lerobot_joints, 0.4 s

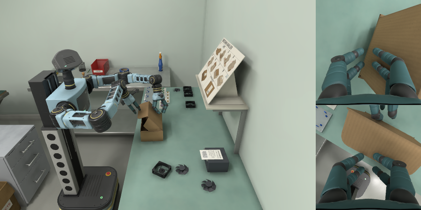R joints 99 28 -81 113 -100 85 -34, 454 6 977, 38 22 -90, 51 -86 0, 19, tips 18 -17 131, 19 18 131, -19 17 131, -19 -17 131. L joints 91 17 -77 59 -85 80 -119, 619 36 942, 14 -38 -91, -94 -35 0, 18, tips 19 17 131, 19 -17 131, -19 -17 131, -19 16 131. Torso joints 589. Base. Camera 644 -1215 1698, -3 87 -49, 100 2 -3
{"right_j1.pos": 98.7, "right_j2.pos": 27.9, "right_j3.pos": -80.5, "right_j4.pos": 113.1, "right_j5.pos": -99.6, "right_j6.pos": 84.5, "right_j7.pos": -34.4, "right_grip.pos": 17, "right_thumb_x.pos": 18.2, "right_thumb_y.pos": -17.1, "right_thumb_z.pos": 131.2, "right_index_x.pos": 18.6, "right_index_y.pos": 17.8, "right_index_z.pos": 130.6, "right_middle_x.pos": -18.6, "right_middle_y.pos": 17.2, "right_middle_z.pos": 131.0, "right_ring_x.pos": -18.6, "right_ring_y.pos": -17.1, "right_ring_z.pos": 130.7, "left_j1.pos": 90.9, "left_j2.pos": 17.5, "left_j3.pos": -77.5, "left_j4.pos": 58.5, "left_j5.pos": -84.7, "left_j6.pos": 80.3, "left_j7.pos": -118.8, "left_grip.pos": 16, "left_thumb_x.pos": 19.0, "left_thumb_y.pos": 16.8, "left_thumb_z.pos": 131.1, "left_index_x.pos": 18.6, "left_index_y.pos": -17.3, "left_index_z.pos": 130.9, "left_middle_x.pos": -18.6, "left_middle_y.pos": -17.2, "left_middle_z.pos": 131.1, "left_ring_x.pos": -18.6, "left_ring_y.pos": 16.4, "left_ring_z.pos": 130.8, "t1.pos": 589.2, "forward.pos": 0.0, "left.pos": 0.0, "turn_left.pos": 0.0}

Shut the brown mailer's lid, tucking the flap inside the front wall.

{"right_j1.pos": 93.9, "right_j2.pos": 32.3, "right_j3.pos": -84.5, "right_j4.pos": 118.5, "right_j5.pos": -113.3, "right_j6.pos": 75.3, "right_j7.pos": -31.7, "right_grip.pos": 16, "right_thumb_x.pos": 18.3, "right_thumb_y.pos": -17.1, "right_thumb_z.pos": 131.2, "right_index_x.pos": 18.6, "right_index_y.pos": 17.0, "right_index_z.pos": 130.7, "right_middle_x.pos": -18.6, "right_middle_y.pos": 17.4, "right_middle_z.pos": 131.1, "right_ring_x.pos": -18.6, "right_ring_y.pos": -17.1, "right_ring_z.pos": 130.7, "left_j1.pos": 90.7, "left_j2.pos": 17.8, "left_j3.pos": -77.5, "left_j4.pos": 59.1, "left_j5.pos": -84.7, "left_j6.pos": 80.0, "left_j7.pos": -118.7, "left_grip.pos": 16, "left_thumb_x.pos": 18.9, "left_thumb_y.pos": 17.0, "left_thumb_z.pos": 131.2, "left_index_x.pos": 18.6, "left_index_y.pos": -17.1, "left_index_z.pos": 130.7, "left_middle_x.pos": -18.6, "left_middle_y.pos": -17.0, "left_middle_z.pos": 131.2, "left_ring_x.pos": -18.6, "left_ring_y.pos": 17.7, "left_ring_z.pos": 131.3, "t1.pos": 589.1, "forward.pos": 0.2, "left.pos": 0.0, "turn_left.pos": 0.0}
